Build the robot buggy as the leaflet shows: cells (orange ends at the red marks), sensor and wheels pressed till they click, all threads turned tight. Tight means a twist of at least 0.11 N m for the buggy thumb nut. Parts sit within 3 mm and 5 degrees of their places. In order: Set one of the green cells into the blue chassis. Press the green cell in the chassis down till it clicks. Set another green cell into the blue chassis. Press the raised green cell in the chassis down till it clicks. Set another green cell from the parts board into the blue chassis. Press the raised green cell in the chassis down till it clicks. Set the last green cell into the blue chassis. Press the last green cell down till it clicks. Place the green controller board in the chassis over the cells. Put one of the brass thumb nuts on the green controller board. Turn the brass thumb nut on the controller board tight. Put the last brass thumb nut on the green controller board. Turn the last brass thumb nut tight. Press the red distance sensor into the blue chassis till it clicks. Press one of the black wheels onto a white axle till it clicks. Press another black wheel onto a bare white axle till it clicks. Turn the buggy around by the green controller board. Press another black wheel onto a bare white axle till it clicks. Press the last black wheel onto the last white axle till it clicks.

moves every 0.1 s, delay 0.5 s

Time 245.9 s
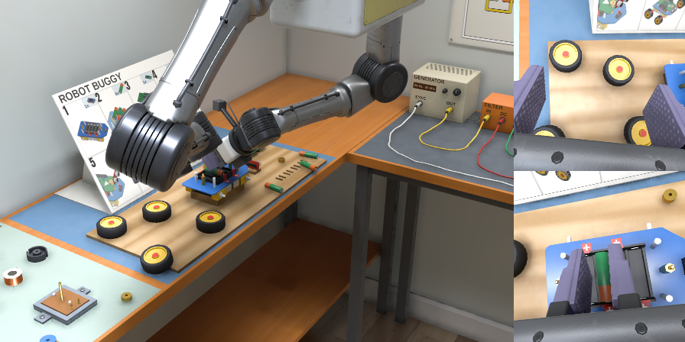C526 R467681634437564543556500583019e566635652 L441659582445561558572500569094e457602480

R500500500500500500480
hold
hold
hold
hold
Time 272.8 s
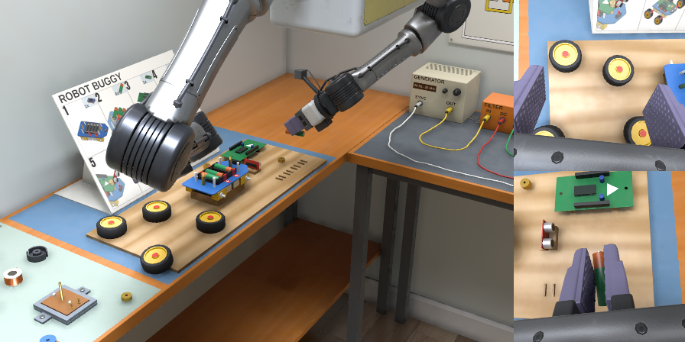C526 R514677675432564535545500589012e609604690 L441659582445561557572500569094e457602480

R459499465500503501500
R460499466500503501500
R461499467500503500500
R465500469500503500500
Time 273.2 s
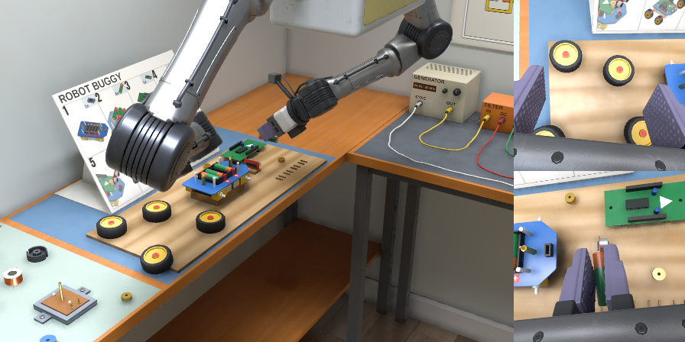C526 R496675661432563538549500587012e598618681 L441659582445561557572500569094e457602480

R474503477
R485506486500501501500
R494505495
hold
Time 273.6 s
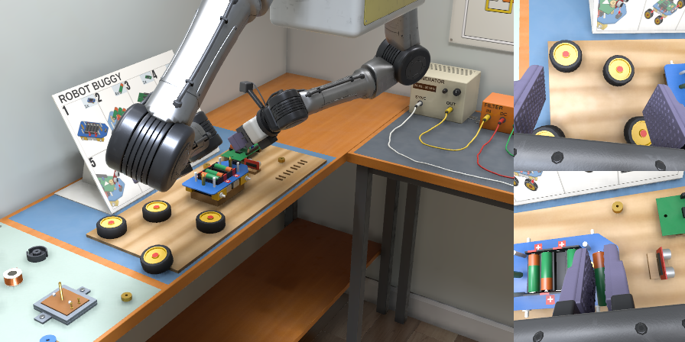C526 R479675646433562541553500585012e582629667 L441659582445561557572500569094e457602480

R500500500
hold
R500501500
R500507500501501500500
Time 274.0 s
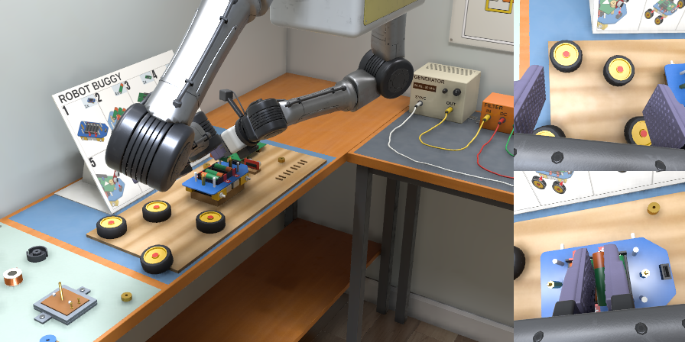C526 R469677637434562543555501583012e570634656 L441659582445561557572500569094e457602480

R500513501501501501500
R501514500
R501512500
R500507500
hold
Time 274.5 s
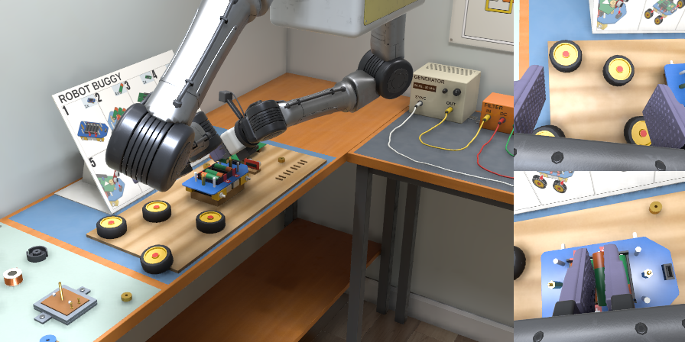C526 R469677637434562543555501583012e570634656 L441659582445561557572500569094e457602480

hold
hold
R501500500500500500510
R500500500500500500507
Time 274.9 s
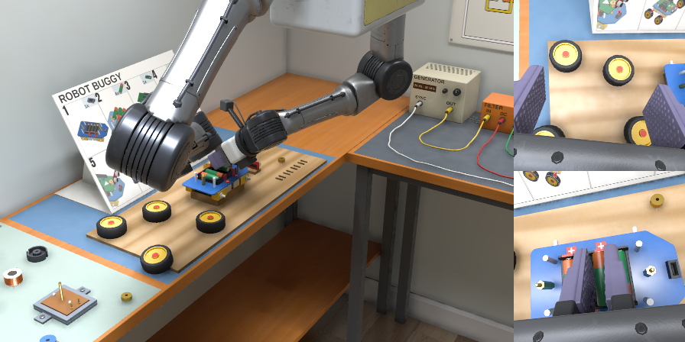C526 R469683637434561544556500583012e569634654 L441659582445561557572500569094e457602480

R500500500
hold
R500496500
R501490500
R501489500
hold
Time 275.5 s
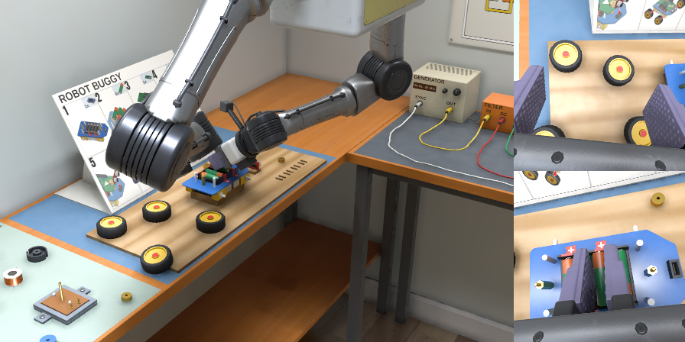C526 R469683637434561544556500583017e569634654 L441659582445561557572500569094e457602480

hold
hold
R500500499500500500480
hold
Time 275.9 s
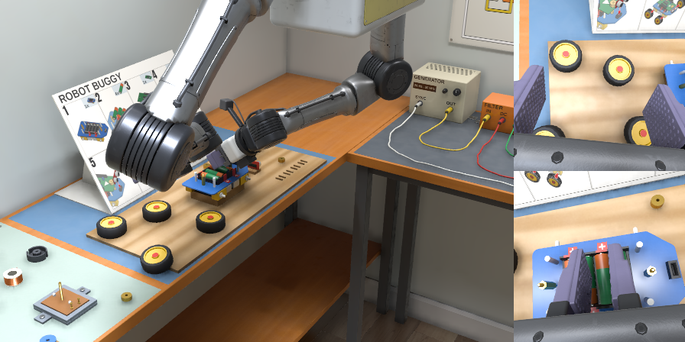C526 R469681637434561544556501583019e570634655 L441659582445561557572500569094e457602480

hold
hold
hold
hold
R500502500
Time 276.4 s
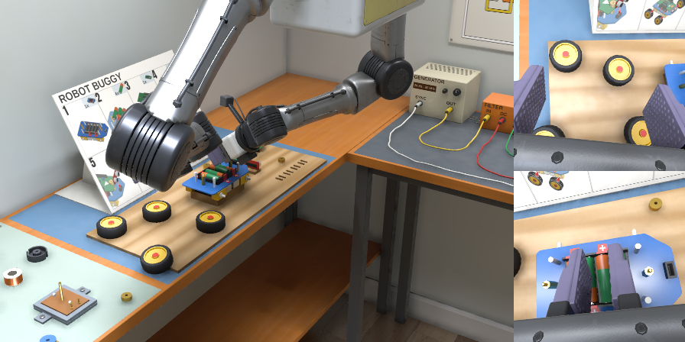C526 R469679637434561544556500583019e570634655 L441659582445561557572500569094e457602480

R500506500
R500509500
R500509500
R500507500
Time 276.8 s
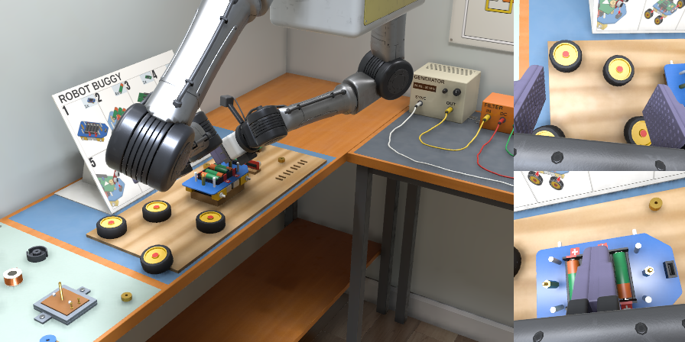C526 R469679637434561544556500583000e570634655 L441659582445561557572500569094e457602480

R500509501
R500509501
hold
R501502501
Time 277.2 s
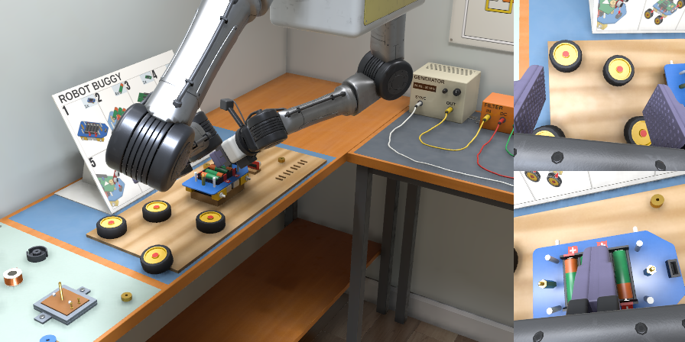C526 R469682637434561544556500583000e570634654 L441659582445561557572500569094e457602480

R501495502
R501488502
R501485501
R500489500
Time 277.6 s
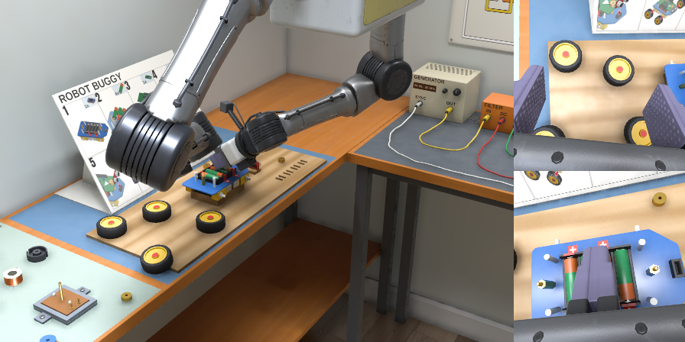C526 R469683637434560544556501583000e569634654 L441659582445561558572500569094e457602480

R500495499
hold
hold
R501494505501496500540
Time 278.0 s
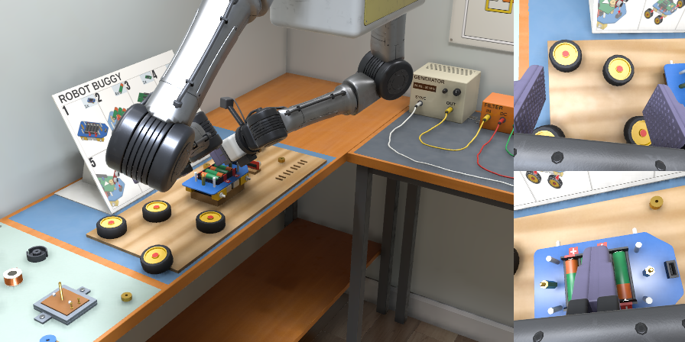C526 R469680637434561544556500583000e570634655 L441659582445561558572500569094e457602479

R503489512501491501540
R506493524500483501540
R508501532500476501540
R510504537500473502540
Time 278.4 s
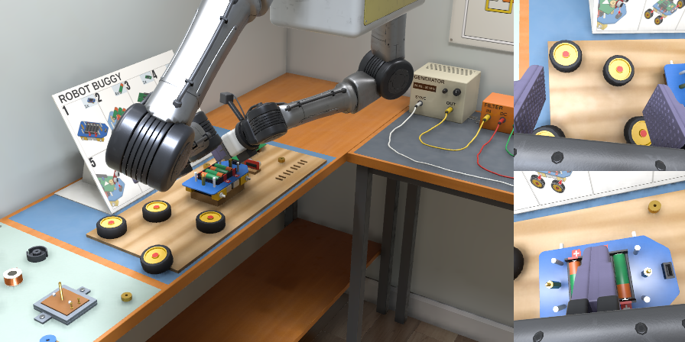C526 R469678637434561544556500583000e570634655 L441659582445561558572500569094e457602480

R510506537500471502540
R511506536500471502540
R511506537500471501540
R512506537500471501540
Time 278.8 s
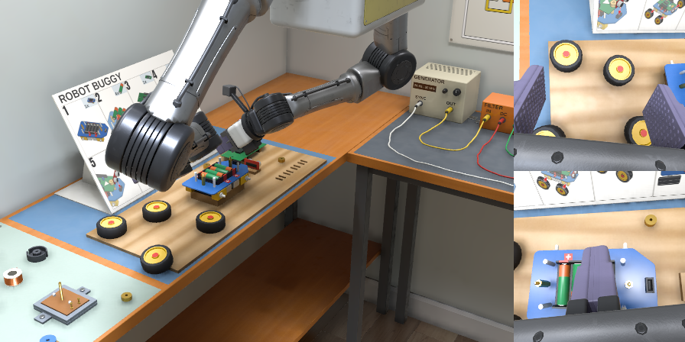C526 R471675644427560532540500592003e574631665 L441659582445561557572500569094e457602480

R512506537499471502537
R513507536499471502500
R513506536499471501500
R513506536499471501500
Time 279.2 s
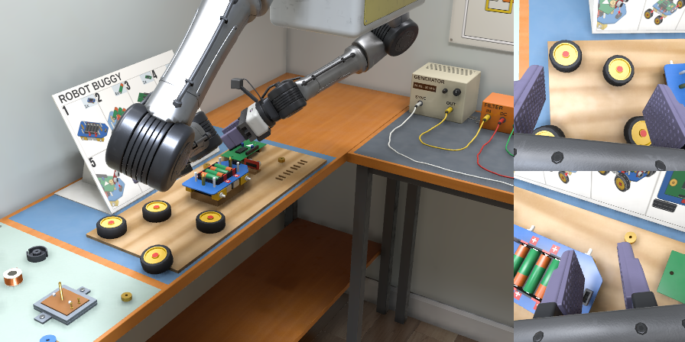C526 R475677659418558500500500600039e579618690 L441659582445561558572500569094e457602479

R514506537499471501500
R515507534499472501500
R513507531499475500500
R509509522499482500500
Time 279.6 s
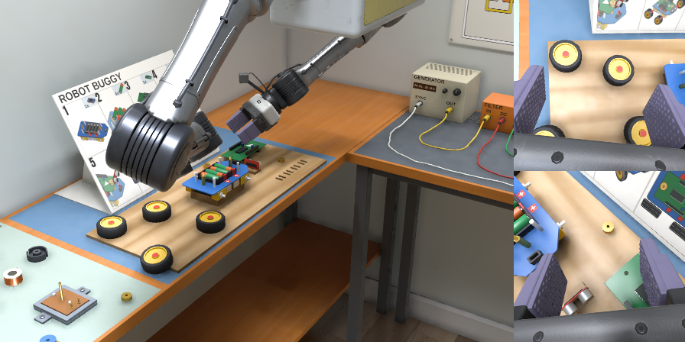C526 R481680675424556466459500591075e577604706 L441659582445561558572500569094e457602479

R505511512499489500500
R503508504499495500500
hold
R500500500
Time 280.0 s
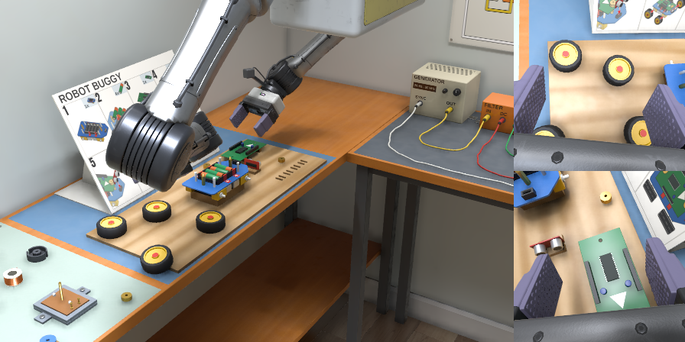C526 R487683690444554438426500567080e570598712 L441659582445561557572500569094e457602480

hold
hold
hold
R500507500
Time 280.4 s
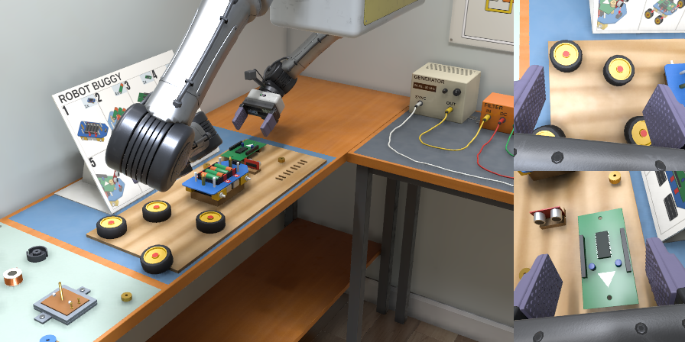C526 R489686695453553429417501556080e562600710 L441659582445561557572500569094e457602480

R500515500
R500521499
R500522499501500500500
R500519500
R500513501
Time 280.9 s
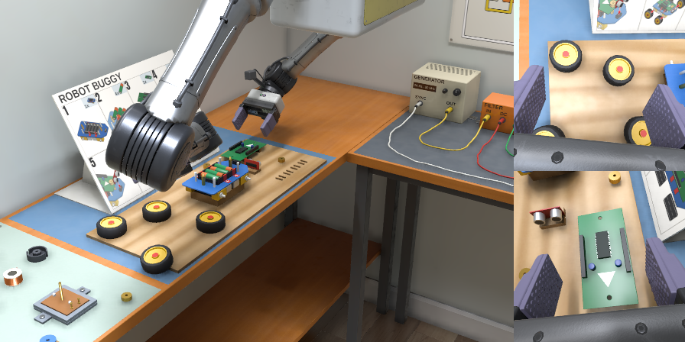C526 R489686695453553430417501556080e562601710 L441659582445561557572500569094e457602480

R500507501
R500503500
hold
hold
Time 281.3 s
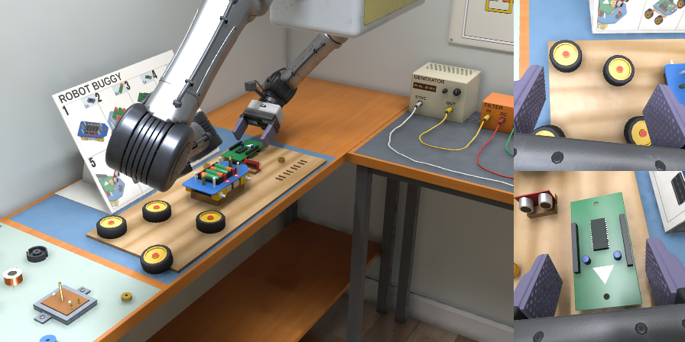C526 R489695695453554430417500556080e558606706 L441659582445561557572500569094e457602480

R500500500500500500470
hold
hold
hold
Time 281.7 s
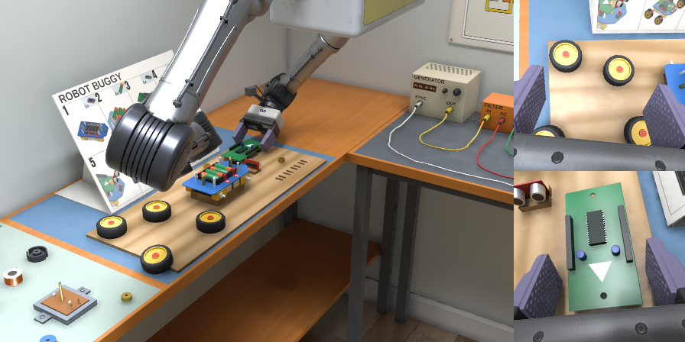C526 R489697695453554430417500556080e555609703 L441659582445561557572500569094e457602480

hold
hold
R500498500
R500489499
R499478497e514482518
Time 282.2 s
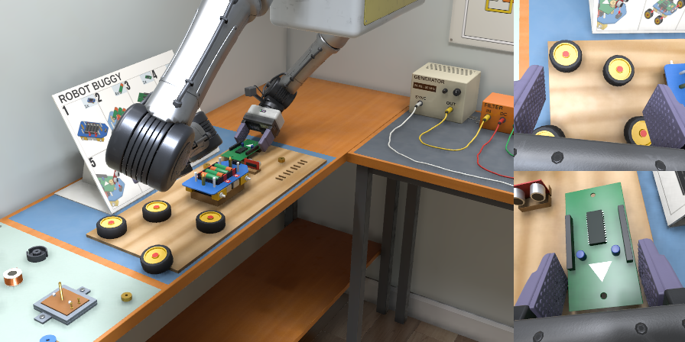C526 R489697695453554430417500556064e555609703 L441659582445561557572500569094e457602480

R494468487
R488465474
R484472460
R482481454499499501500
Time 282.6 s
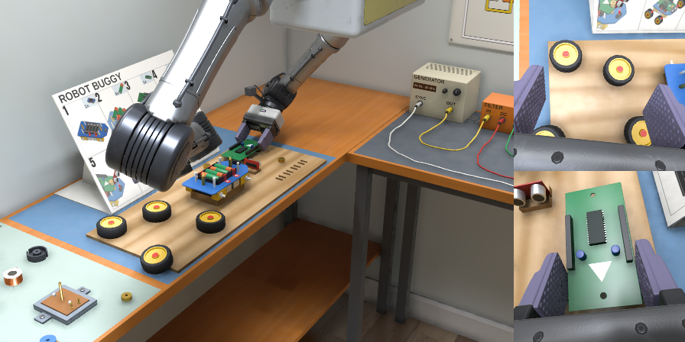C526 R489697695453554430417500556063e555608703 L441659582445561557572500569094e457602480

R480487450
R479489450
R479490449e480502498
R479490450e477501497
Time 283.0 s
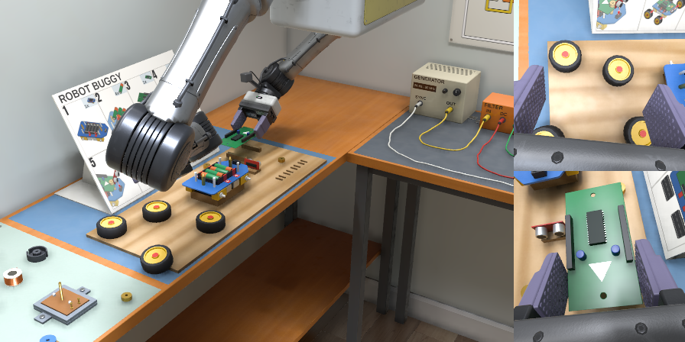C526 R486684688453554430417500556063e562600711 L441659582445561558572500569094e457602480

R480491452e475502495
R482493457499500500500e475502494
R487498468
R492502480
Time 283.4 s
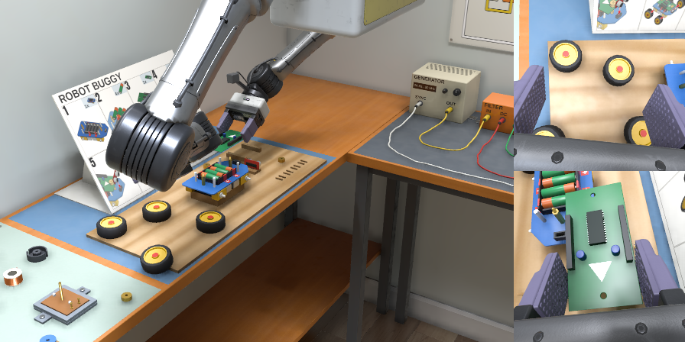C526 R477679667453553430417500555063e559599711 L441659582445561557572500569094e457602480

R497504491
hold
hold
hold
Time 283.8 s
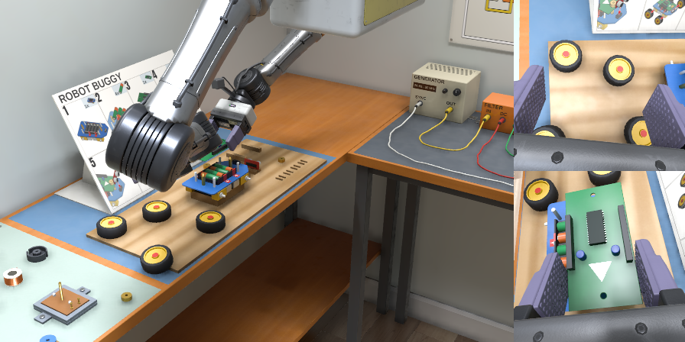C526 R469675647453553429417500555063e549600709 L441659582445561557572500569094e457602480

R508502494
R516505489
R517510488501501500500
R512511492
R505508496
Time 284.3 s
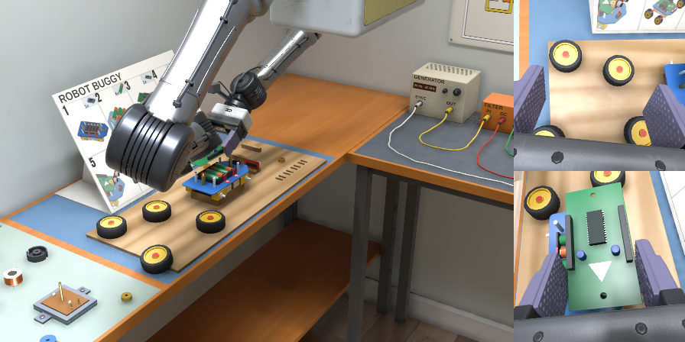C526 R467676644453553429417500555063e545602707 L441659582445561558572500569094e457602480

hold
R500500500
hold
hold
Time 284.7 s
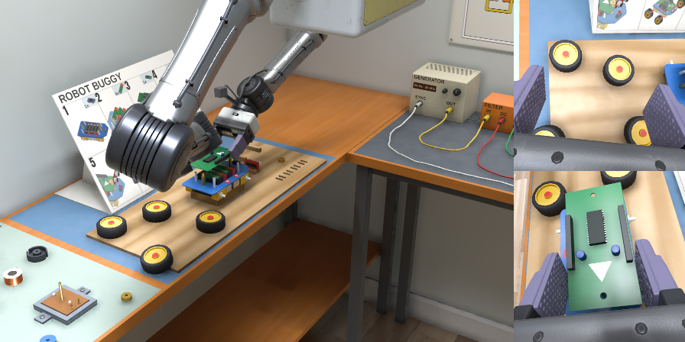C526 R472679640453553430417500556063e548603707 L441659582445561557572500569094e457602480

R500501500
R500503500
R500504500
R500504500
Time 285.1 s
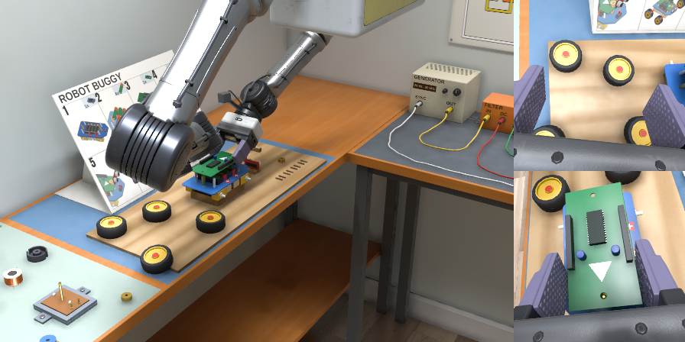C526 R474681639453553430417500556063e549605706 L441659582445561557572500569094e457602479

R500504500
R500504500
hold
hold
R500500500500500500513
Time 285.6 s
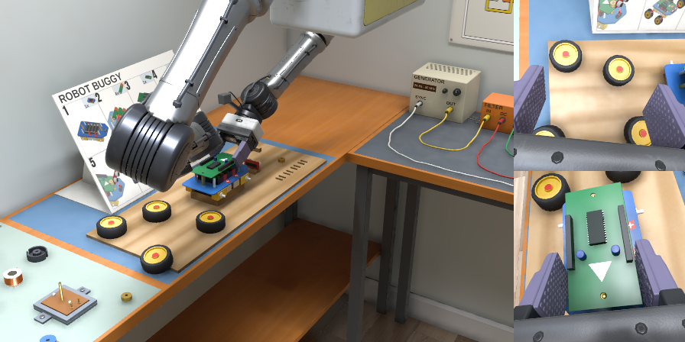C526 R474682639453553430417500556063e549605705 L441659582445561557572500569094e457602479

hold
hold
hold
hold
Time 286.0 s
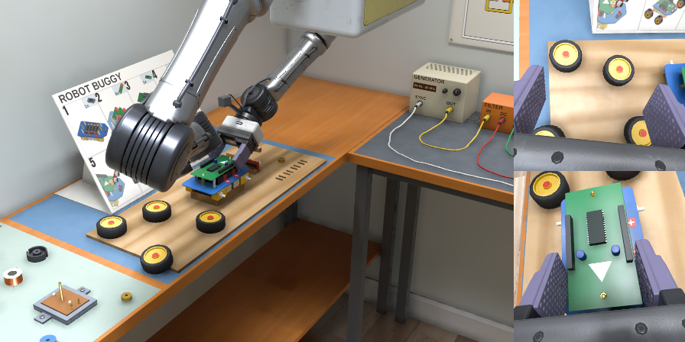C526 R474683639453553430417500556063e550606704 L441659582445561557572500569094e457602479

hold
R500499501
R503491504
R506484509501503499500
R509485515504511497500
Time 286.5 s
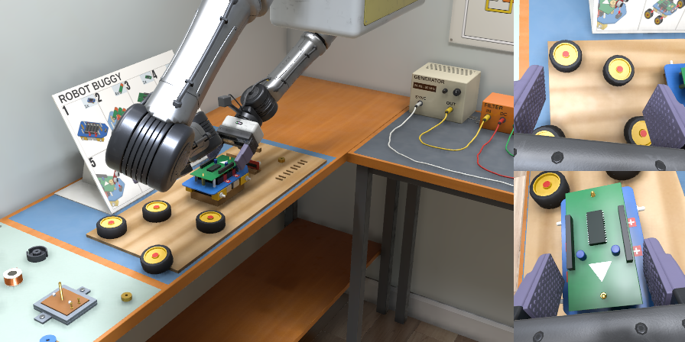C526 R474683639453553430417500556076e550606704 L441659582445561557572500569094e457602479

R511491517507519494500
R513498517508523492500
R512503518508525491500e482476512
R513506518507525490500
R513507517506525489500
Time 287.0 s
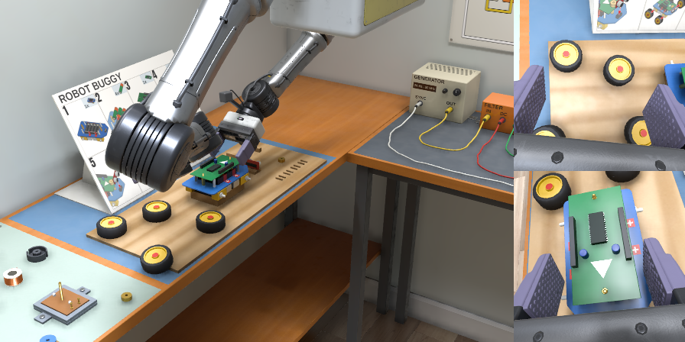C526 R475680641452554431418500557076e551603707 L441659582445561558572500569094e457602479

R513506517506525488500
R514505516505525488500
R515505516503525488500
R515506516502526488500
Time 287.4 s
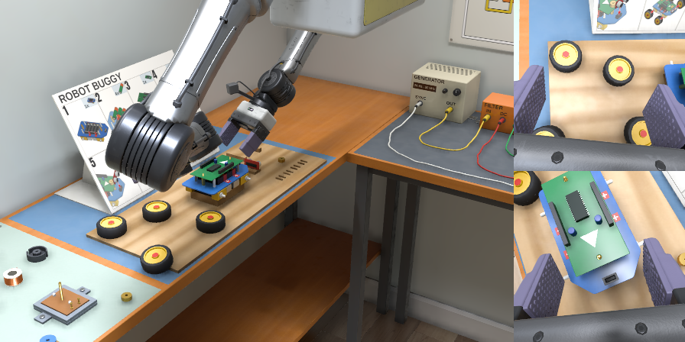C526 R480678648440566455440500580076e546592715 L441659582445561558572500569094e457602479

R514505516501525488500
R515505515500525487500
R516505515499525487500
R515505514498525488500
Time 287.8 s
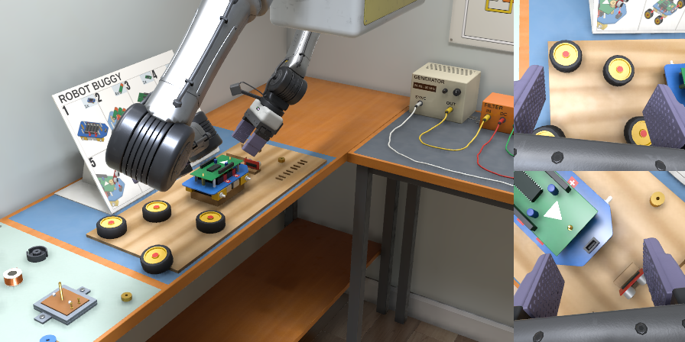C526 R486680655441579483473501596076e543589716 L441659582445561557572500569094e457602480

R515504514496525489500
R516504514495525489500
R516504513494525489500
R516505512494525489500
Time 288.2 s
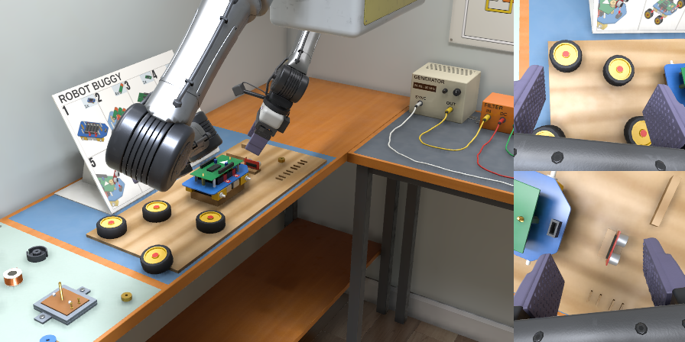C526 R492683662454589504511501599076e544590715 L441659582445561557572500569094e457602480

R515504512493525490500
R515504512492525491500
R514505512491524492500
R513506510491522494500e510496504
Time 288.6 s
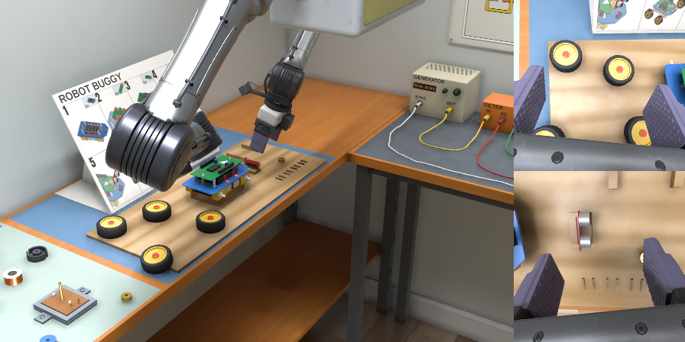C526 R499685668473595513546501589076e547590716 L441659582445561558572500569094e457602480

R509508507494516496500
R505510504496509498500
R502507501498504499500
R501503500
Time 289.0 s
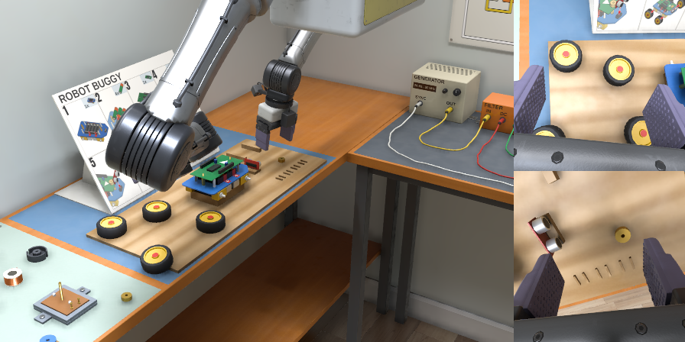C526 R506686673492599509576500565076e551589717 L441659582445561558572500569094e457602480

hold
R500500500
R500500500500500500460
R500500500500500500460
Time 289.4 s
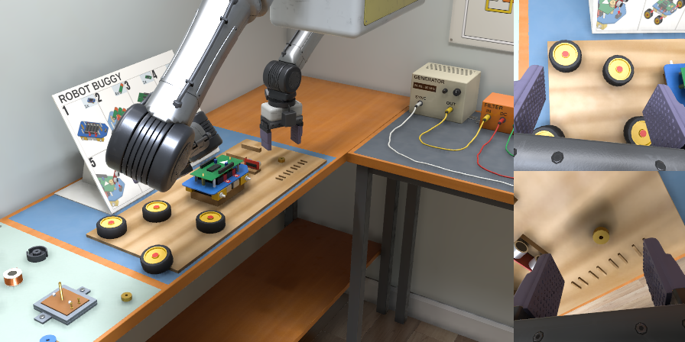C526 R510690676500600500589500545076e554589718 L441659582445561558572500569094e457602479

R500500500500500500460
hold
hold
R500500500500500500462
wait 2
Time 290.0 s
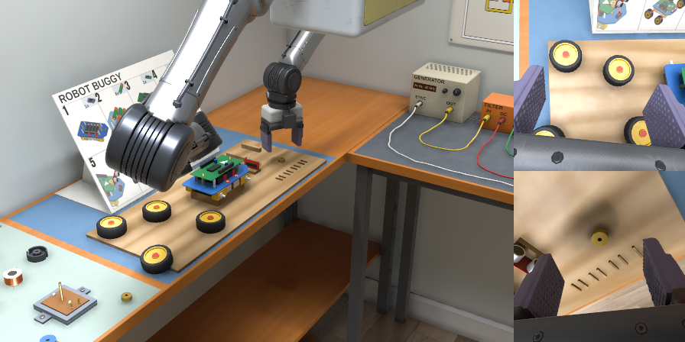C526 R510691676500600500590500544076e554589718 L441659582445561557572500569094e457602479

hold
hold
R500501500
R500506500
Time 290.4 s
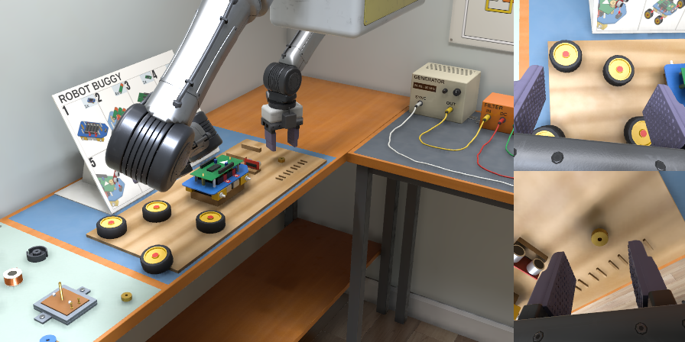C526 R510691676500600500590500544047e554589718 L441659582445561557572500569094e457602479

R500513501
R500519500
R500521500
R500517500
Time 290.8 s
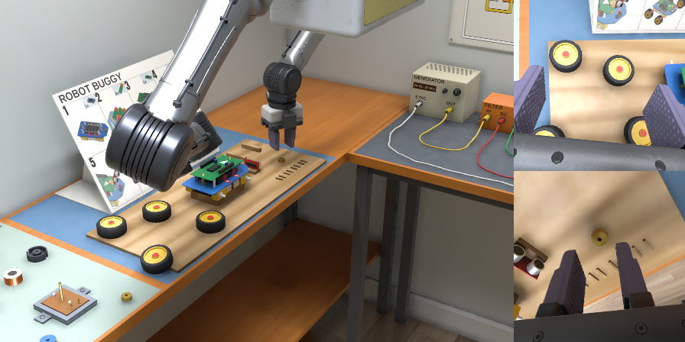C526 R510691676500600500590500544032e554589718 L441659582445561557572500569094e457602479

R500512500
R500506501
hold
hold
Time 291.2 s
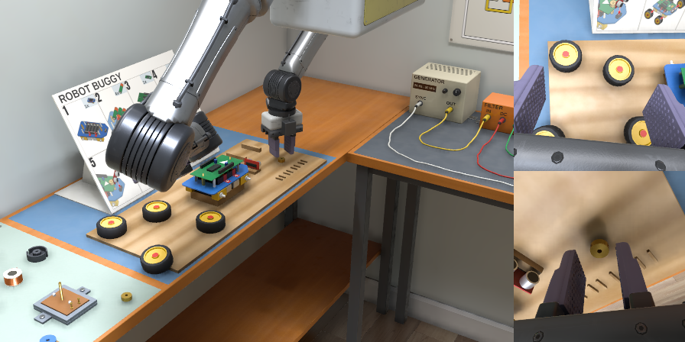C526 R510697676500600499590500544032e553592716 L441659582445561557572500569094e457602479

R500500500
R500500500500500500475
hold
hold
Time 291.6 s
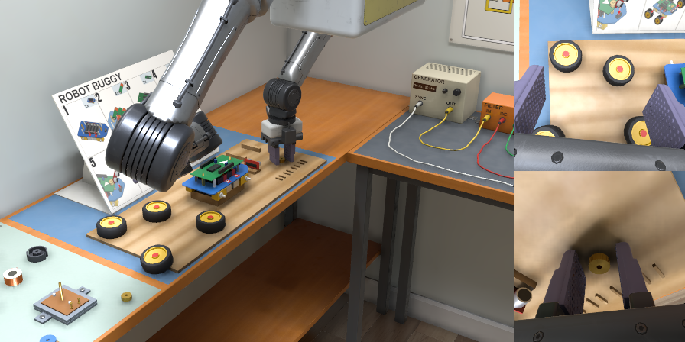C526 R510701677500600499590500544032e552595714 L441659582445561557572500569094e457602480

hold
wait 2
R500498500
R499489499
R497478498
